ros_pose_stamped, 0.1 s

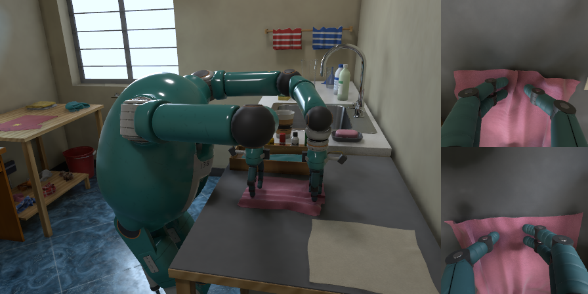R 308 -26 17, 0 2 -100, 0 100 2, 39, tips 0 -34 146, 12 21 146, -12 22 147. L 494 -24 18, 1 2 -100, 0 -100 -2, 26, tips 0 24 146, 12 -18 147, -12 -19 147. Base. Camera 516 -1001 524, -29 89 -35, 95 30 -4
right_pose: {position: {x: 0.3082, y: -0.0261, z: 0.0172}, orientation: {x: 0.001, y: -1.000, z: -0.009, w: 0.002}}
right_gripper: {position: 0.0387}
right_thumb: {thumb_x: 0.0000, thumb_y: -0.0343, thumb_z: 0.1457}
right_index: {index_x: 0.0115, index_y: 0.0211, index_z: 0.1464}
right_middle: {middle_x: -0.0115, middle_y: 0.0218, middle_z: 0.1469}
left_pose: {position: {x: 0.4936, y: -0.0239, z: 0.0181}, orientation: {x: -1.000, y: 0.001, z: -0.004, w: 0.011}}
left_gripper: {position: 0.0257}
left_thumb: {thumb_x: 0.0000, thumb_y: 0.0243, thumb_z: 0.1459}
left_index: {index_x: 0.0115, index_y: -0.0184, index_z: 0.1467}
left_middle: {middle_x: -0.0115, middle_y: -0.0187, middle_z: 0.1465}
base: {forward: 0.0000, left: 0.0000, turn_left: 0.000}

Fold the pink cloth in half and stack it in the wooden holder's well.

right_pose: {position: {x: 0.3082, y: -0.0263, z: 0.0140}, orientation: {x: 0.001, y: -1.000, z: -0.013, w: 0.004}}
right_gripper: {position: 0.0226}
right_thumb: {thumb_x: 0.0000, thumb_y: -0.0329, thumb_z: 0.1457}
right_index: {index_x: 0.0115, index_y: 0.0167, index_z: 0.1464}
right_middle: {middle_x: -0.0115, middle_y: 0.0168, middle_z: 0.1467}
left_pose: {position: {x: 0.4943, y: -0.0229, z: 0.0171}, orientation: {x: -1.000, y: 0.001, z: -0.004, w: 0.013}}
left_gripper: {position: 0.0151}
left_thumb: {thumb_x: 0.0000, thumb_y: 0.0186, thumb_z: 0.1452}
left_index: {index_x: 0.0115, index_y: -0.0134, index_z: 0.1467}
left_middle: {middle_x: -0.0115, middle_y: -0.0137, middle_z: 0.1465}
base: {forward: 0.0000, left: -0.0001, turn_left: 0.000}
